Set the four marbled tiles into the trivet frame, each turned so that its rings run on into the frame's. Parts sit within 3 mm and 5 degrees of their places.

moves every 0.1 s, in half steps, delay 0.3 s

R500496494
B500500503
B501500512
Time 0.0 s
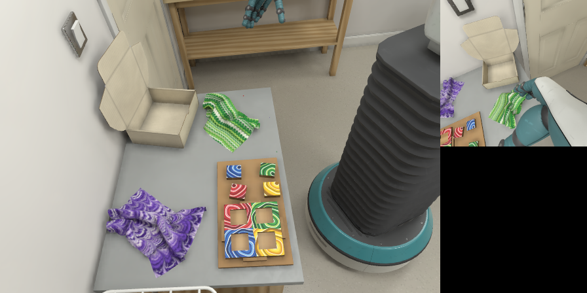C551 R517611446481571432423532555096t515488623i521606624m504606625r487607622l472604602e577592533

B503501525
B505501537
B505502546
B506502556
B507502564
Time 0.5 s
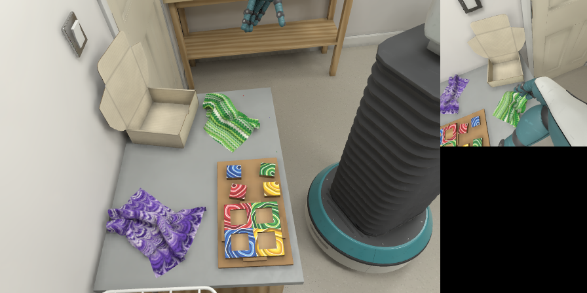C551 R515610437486570430419532549096t515488623i521606624m504606625r487607622l472604602e569593527

B508503569
B508503573
B509503576
B508503575
B508503573
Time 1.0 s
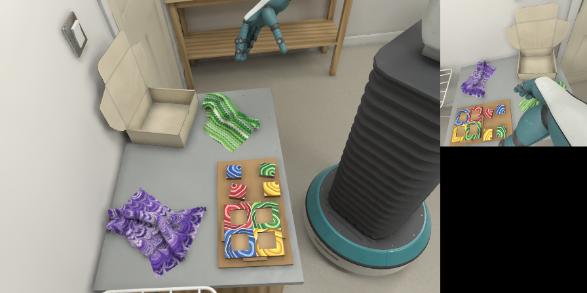C551 R512611406501570429410532530096t515488623i521606624m504606625r487607622l472604602e548593509

R502496496 B508502569
B507502562
B506502555
B505502546
B504501536
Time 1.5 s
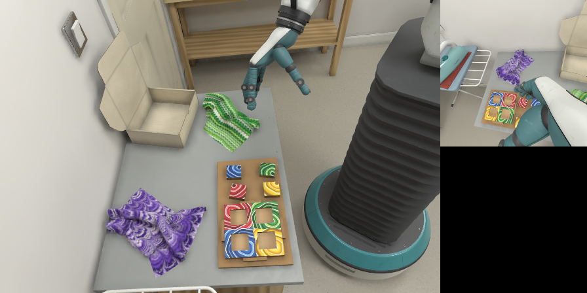C551 R519611364522571433405532502096t515488623i521606624m504606625r487607622l472604602e521593470

B503501524
B501500511
hold
hold
hold
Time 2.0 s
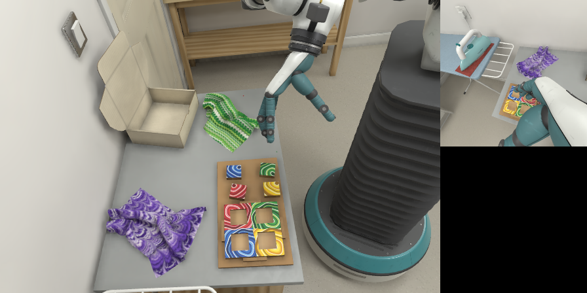C551 R526611348530571436406532491096t515488623i521606624m504606625r487607622l472604602e515592454

hold
hold
hold
Ri499500500m500490500r500497501
Ri497500500m500466493r500476499l501488505
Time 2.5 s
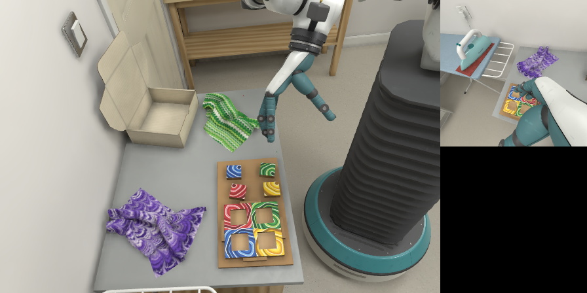C551 R525611349530571436406532491096t515488623i521606624m504606625r487607622l472604602e515592454

Ri495500500m501446471r501442481l504457504
Ri495500500m502453457r502441455l507438480
Rm501475463r502465451l505452456
Rm501493481r501491469l502481458
Rm501498493r501499490l501499479
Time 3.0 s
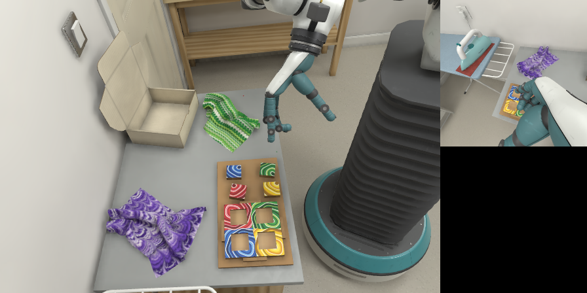C551 R525611349530571436406532491075t515488623i516605624m505551597r489548601l476558604e515592454

Rm500500495r501500498
Rr500500498l501500498
Rm500500498r500500498l500500498
Rr500500498l500500498
Rr500500498
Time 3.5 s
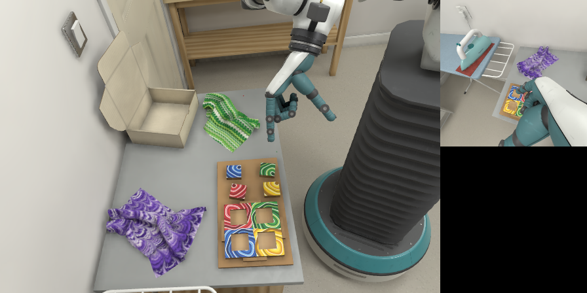C551 R525611349530571436406532491072t515488623i515605624m506544575r490539569l479539562e515592454

hold
Rr500501499
Rr500501499
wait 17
R489498487496502494500t500505502i500490502
R474502476493502487500t500512502i500483502
R461508467491504481500t500512501i500485501
R449514462488504477500t500512500i500489500
R441522457482504472500t500509500i500496500
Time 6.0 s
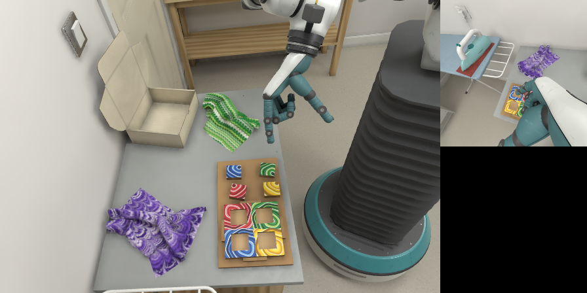C551 R523611346533567434407536491061t515493624i515595626m506544575r490540566l479539560e515593454

R439530459480506470500t500511500i500496500
R441540463478508470500t500504500i500496500
R442548467476508470500t500502500
R450552474476508472500t500502500
R456558478476510474500
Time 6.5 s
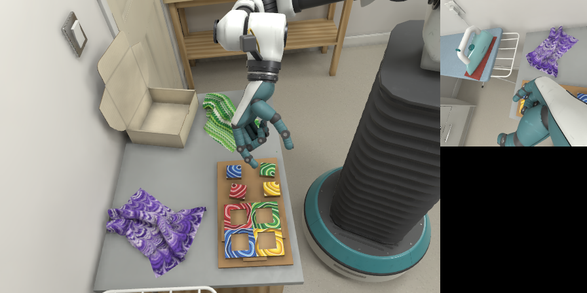C551 R507618336545546423419558488039t515510625i515583626m506544575r490540566l479539560e517606450

R461564485474512476500t500499500i500499500
R467566489474514478500t500503500i500494500m500500499r500500499l500501499
R474566494474516480500t500501500i500499500m500500499r500500499
R480564498473518482500t500505499i500497499l500500499
R484560503473522484500t500500499i500503500m500500501r500500501l500499500
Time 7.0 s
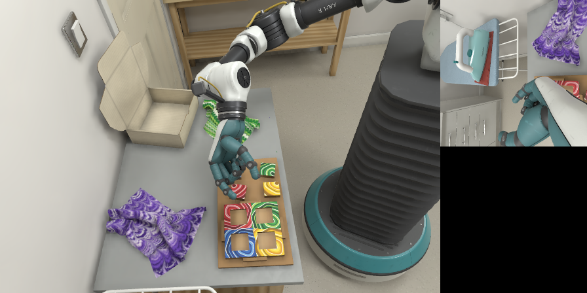C551 R495632330545518413433572480037t515511625i515581626m506544574r490540566l479539560e522619448

R487554507475524484500t500499500
R491548511477526486500
R491544515477528486500
R490536519479530486500
R490530521481530486500
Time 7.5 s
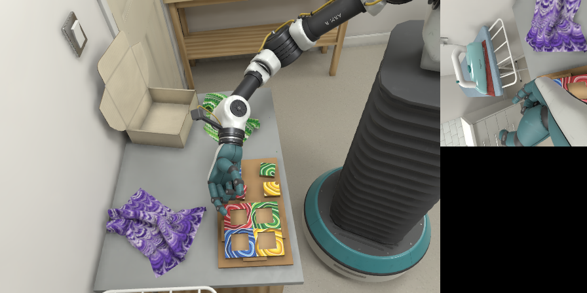C551 R488650331526487404442577474035t515512624i515581626m506544575r490540566l478539559e535637449

R490520523483532489500
R490516525485532487500
R488512525485532485500
R486508525487532485500
R488504525489532483500
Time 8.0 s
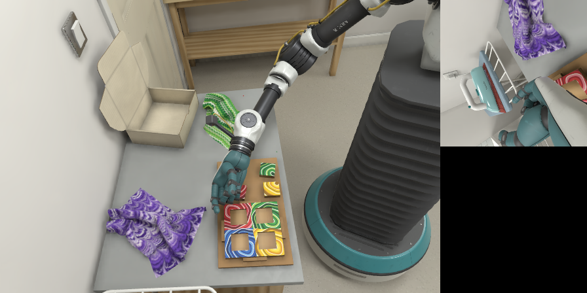C551 R484657337498470405444579476035t515512625i515581626m506544575r490540566l478539559e545645451

R486500527489532481500
R486496525492530479500
R486494523492530477500
R490496521494528473500
R490494519496524472500
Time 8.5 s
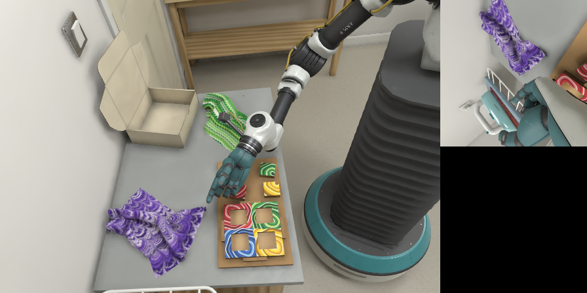C551 R478659346462464415453587484035t515512625i515581626m506544575r490540566l478539559e554650453

R493492513496522470500
R495492510496520470500
R502494504499516468500
R504492500501512466500
R508492497501510464500
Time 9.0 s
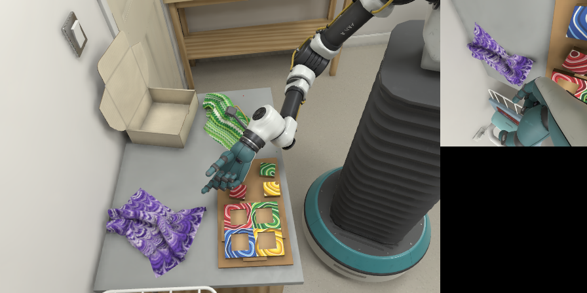C551 R474659351437473427473595489035t515512625i515581626m506544575r490540566l478539559e555651453

R515494493503508462500
R519494491505506462500
R521494494505504464500
R522498496507502464500
R524500496509502463500
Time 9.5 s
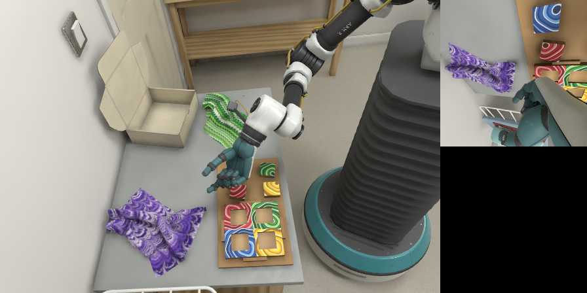C551 R476659351425501434509599492035t515512625i515581626m506544575r490540566l478539559e549648449

R524502498509502463500
R526504500511502463500
R528506504511502465500
R530508506511502465500
R529512510513504465500
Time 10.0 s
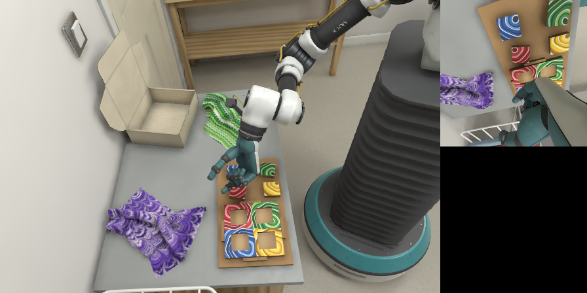C551 R482661350428529437538592498035t515512625i515581626m506544575r490540566l478539559e542644447

R529512510513504463500
R531514513513504463500
R531516513511506465500
R533516515511506465500
R533516515511506465500
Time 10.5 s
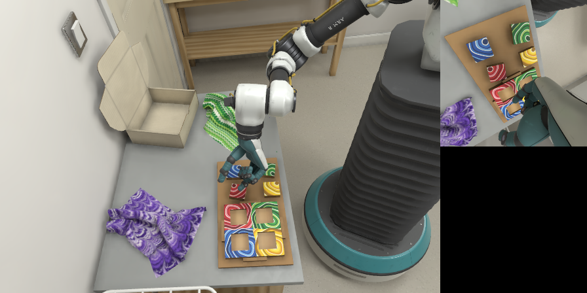C551 R491667354443561445570571507035t515512625i515581626m506544575r490540567l478539559e535638444

R535516513511508465500
R537516513511508465500
R537516513511508465500
R537516513509508465500
R539514511509508463500
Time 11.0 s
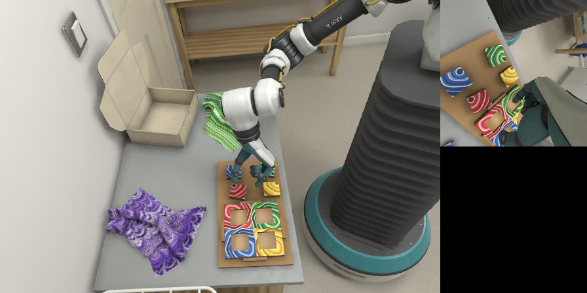C551 R501673358464582456590544507035t515512625i515581626m506544575r490540567l478539559e532636443

R539514509509508465500
R538512507509508469500
R534510507506508472500
R526506504504506478500
R518502503503504486500
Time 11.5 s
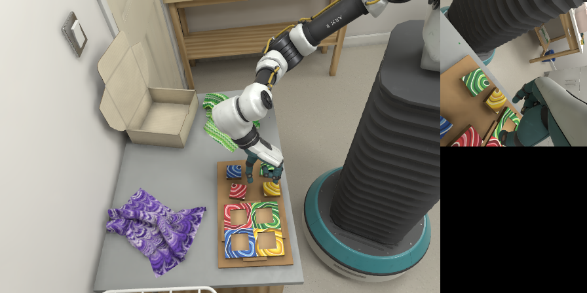C551 R511678361487593464599515503035t515512625i515581626m506544575r490540567l478539559e532635442

R510498501503502492500
hold
hold
hold
hold
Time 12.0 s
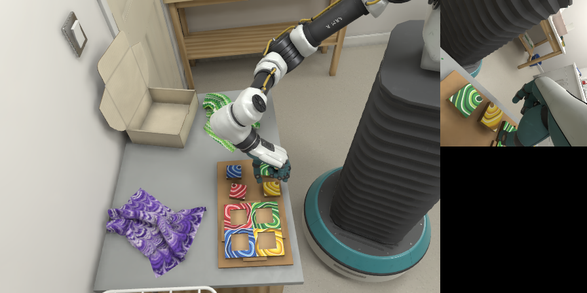C551 R516679362500595468600500499035t515512625i515581626m506544575r490540567l478539559e532636442

R504496500
hold
hold
R502496500
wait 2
R502508498
R502520496498498500500
R502528496
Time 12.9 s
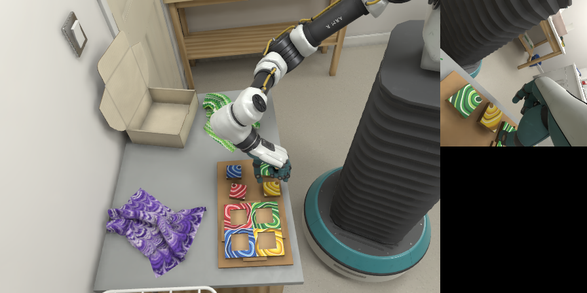C551 R516679362500595468600500499035t515512625i515581626m506544575r490540567l478539559e532636442

R502534498
R504534500
R502530500
R502522500
R502514500
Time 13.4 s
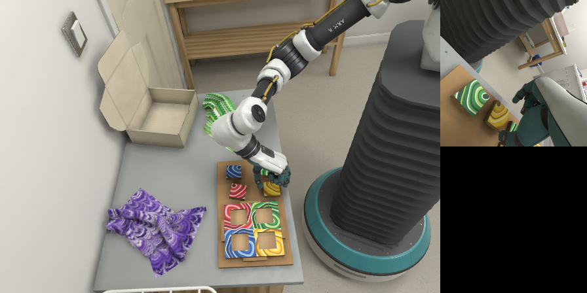C551 R516687362501594467600499500035t515512625i515581626m506544575r490540566l478539559e536640439

hold
hold
hold
Rt500505500i500495500
R502498502
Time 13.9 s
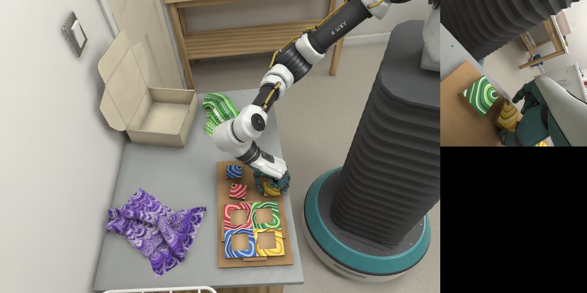C551 R516691362500594467600500500035t515512625i515581626m506544575r490540567l478539559e538642438

Rt500505500i500495500
R502494500t500504500i500494500
R502482496500502500500t500504500i500494500
R501468492500508500500i500496499r500500499
R499460484500518500500t500512498i501488498m500500497r500500497l501501498
R500462478500526500500t501521495i502481495
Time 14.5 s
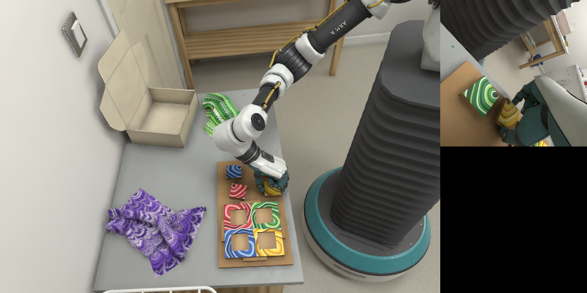C551 R516691362500594467600500500027t515517625i515575626m506544575r490540567l478539559e537642438

R500470474498532500500t502524494i503478494m500500497r500500497l501501497
R498474470498536500500t502525494i503476493m500500497r500500497
R496480470498538500500t502524494m500500497r500500497l500500498
R496486470498536500500m500500497r500500497l500500498
R499488468498536500500m500500497r500500497l500500498
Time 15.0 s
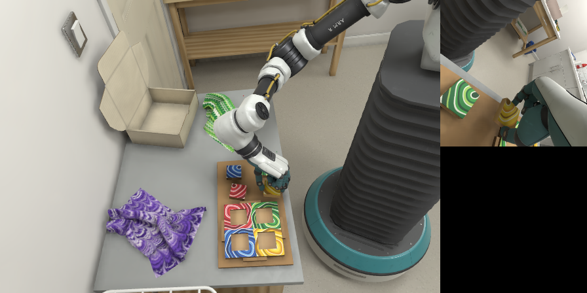C551 R515682357493594468597499478024t515519624i515573625m506544571r490540563l479540556e535639442

R499490468498536500500
R498492470498536500500m500500497r500501497l500501498
R499492468498538500500
R499494468498538500500t501524494m500500497l500501498
R499496468498536502500m500501498r499501499
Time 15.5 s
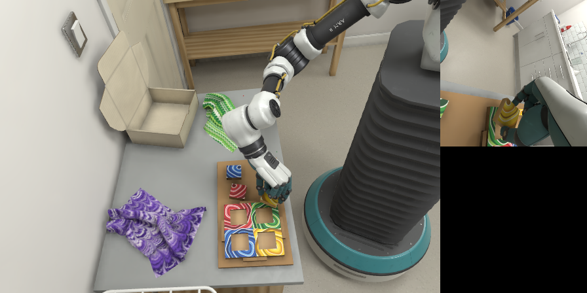C551 R514680348483594471584498446024t515519624i515573625m506544567r490540559l479540554e538642442

R497498468498536502500
R497498468498536502500
R499500468498536502500r500502499l500501499
R499500468498536502500
R498502470498536502500
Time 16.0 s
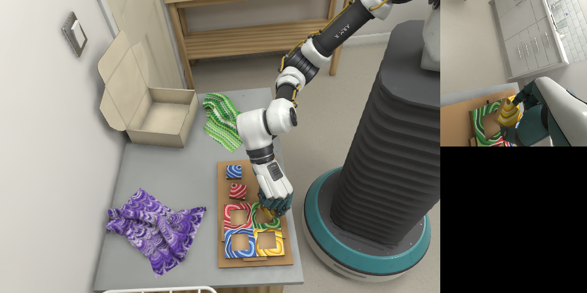C551 R512679339474594477560497420025t515519624i515573625m506545563r490542557l478541551e546650435

R497504468498538502500
R497506468500538502500
R497508468500536502500
R498510472498532502500
R498512476498528502500
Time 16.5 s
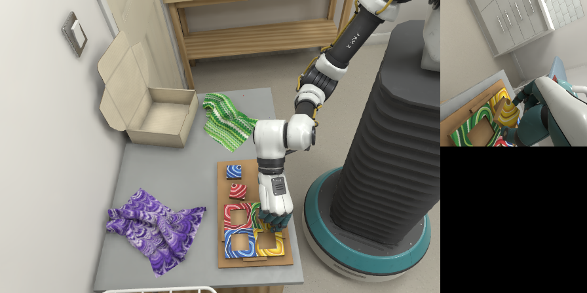C551 R511681331467593486529496404025t515519624i515573625m506545563r490543556l478542550e560657423

R499514482500522502500
R501514490500514502500
R502506496
hold
hold
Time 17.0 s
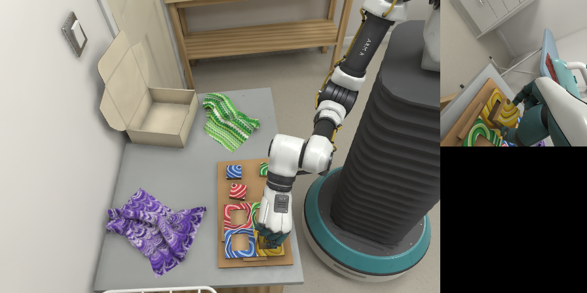C551 R509685325464593494503495400025t515519624i515573625m506545563r490543556l478542550e569660413

hold
hold
R500504500498498502500
R498510500496498502500
R498510500496498500500
R500506500
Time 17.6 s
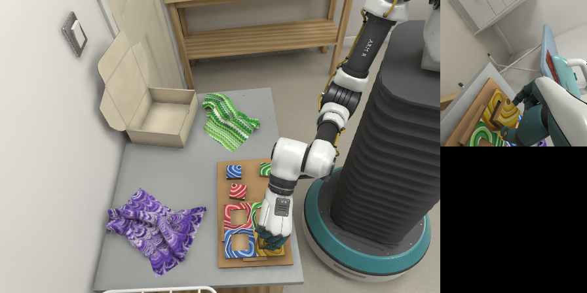C551 R509686324463593494502494400025t515519624i515573625m506545563r490543556l478542550e570660413

R504500500
R506498502
R508498505
R508498505
R506498502504500496500
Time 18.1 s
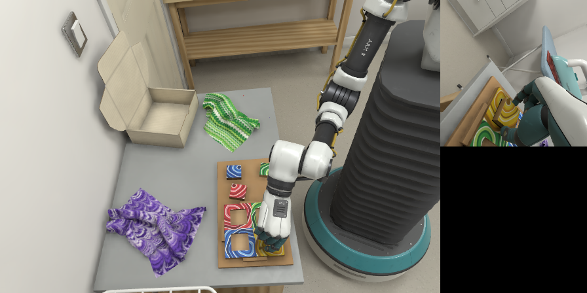C551 R509688324463593492503492400025t515519624i515573625m506545563r490543556l478542550e570660415

R502500500511500491500
R500500498511500489500
R498498498509500491500
R498496498506500495500
hold
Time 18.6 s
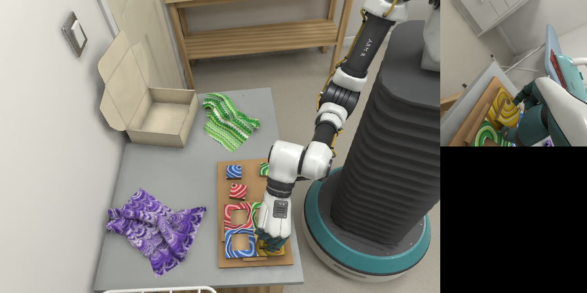C551 R509689325468595497503498400024t514519624i514573625m506545563r490543556l478542550e568659412

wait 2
Rt501512498i502487498
Rt500499500i500499500
Rt500498500i500502500
Rt500496500i500504500
Rt500494500i500507500m500499503r500499502l500499501
